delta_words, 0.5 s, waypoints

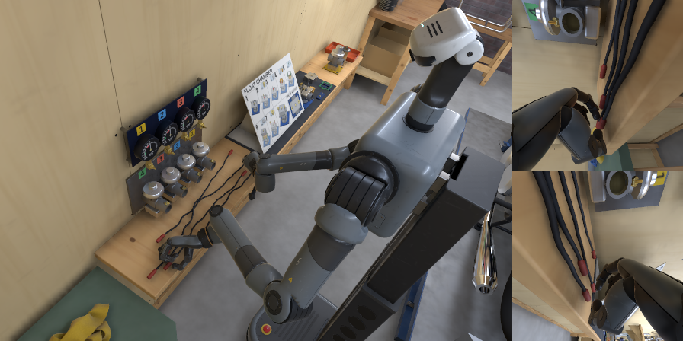R 142 1013 1009, 38 64 67, -73 -24 64, 7, tips 17 30 108, 25 63 109, 6 44 75, -13 40 67. L -139 1024 534, -40 65 -65, 92 24 -32, 7, tips 17 -30 108, 25 -62 109, 6 -44 75, -13 -40 67. Base. Camera 1039, 10 72 69, 99 -14 0

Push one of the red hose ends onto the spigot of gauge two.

R up 2 away 1 open 1t500500500i500499500m500500500r500500500 L right 15 near 8 tipaway 0 open 1t500500500i500500500m500500500r500500500 B500500500
